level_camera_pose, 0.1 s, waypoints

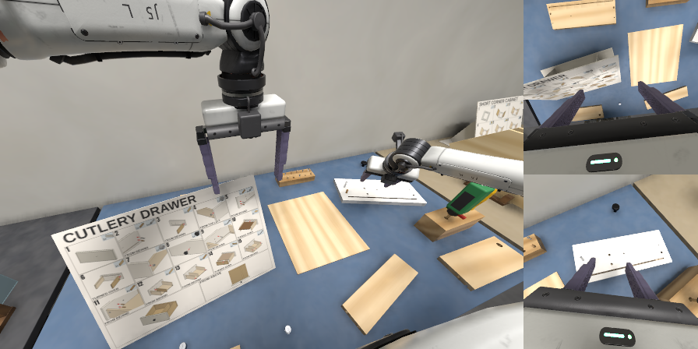R 439 451 507, 24 82 52, 91 -1 -41, 72. L -29 251 286, 0 100 0, 95 0 31, 128. Base. Camera 566, 0 64 77, 100 0 0
R610613377524582552591499459072 L493563321500600500595500531128 B500500500

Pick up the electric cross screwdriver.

R621607367537581545580497439072
